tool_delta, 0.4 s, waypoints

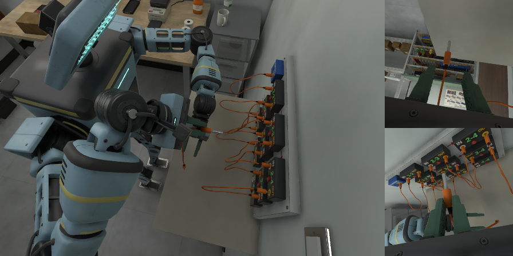R 22 410 218, 69 70 19, -19 43 -88, 12. L -8 734 283, -28 66 -70, 92 -1 -38, 43. Base. Camera 896, 0 88 47, 100 0 0

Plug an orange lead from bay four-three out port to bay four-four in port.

R500500500500500500488 L498498570503495497500 B500500500
